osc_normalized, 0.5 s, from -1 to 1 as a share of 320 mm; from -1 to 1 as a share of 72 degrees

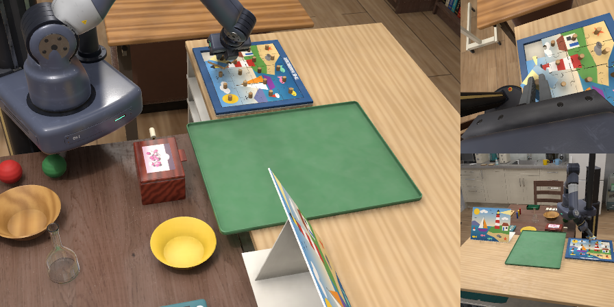R 87 497 86, -57 25 -78, 41 91 -1, 10. Base. Camera 1191 -486 1011, -55 51 -66, 66 75 3

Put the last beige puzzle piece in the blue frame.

[-0.255, 0.115, -0.046, 0.002, -0.001, -0.477, 1.00, 0.000, 0.000, 0.000]
